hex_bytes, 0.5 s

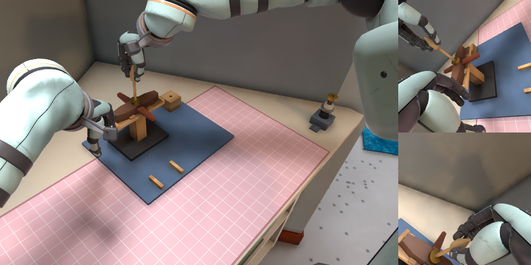R -107 368 543, -5 100 1, -67 -4 74, 8, tips 12 27 104, 20 48 105, 5 49 105. L -147 430 409, 0 100 0, -13 0 -99, 41, tips 13 -13 104, 18 -66 105, 4 -66 105. Camera 566, 5 69 72, 100 -7 0

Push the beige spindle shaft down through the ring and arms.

7EA7E5A4C800800800FFF8008008008008008008008008008008008008008008007DA800800800800800800800800800
